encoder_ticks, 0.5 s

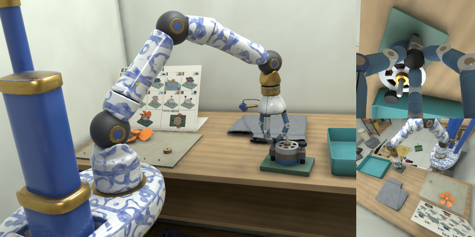R joints 27 37 -18 87 11 58 -46, 461 -329 101, -2 -2 -100, 100 -2 -1, 25, tips 0 -21 146, 18 9 146, -18 10 146. Torso joints 483. Base. Camera -686 -712 595, 80 52 -32, 51 -85 -10
2353,2468,1847,3035,2172,2711,1527,25,0,-21,146,18,9,146,-18,10,146,483,0,0,2048

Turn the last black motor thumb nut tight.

2436,2449,1967,3035,2090,2708,1082,28,0,-21,146,19,10,146,-19,10,146,483,0,0,2048
